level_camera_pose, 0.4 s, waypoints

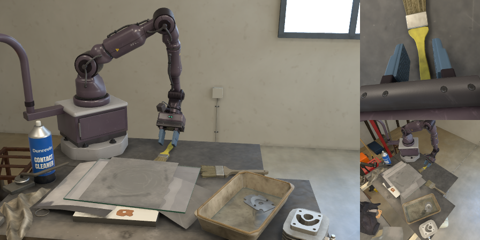R -43 577 1369, -17 78 -61, -97 -1 26, 38. Camera 616, 0 34 94, 100 0 0
R489644592483578439403499526038

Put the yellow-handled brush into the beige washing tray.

R489648591484578439403499525038
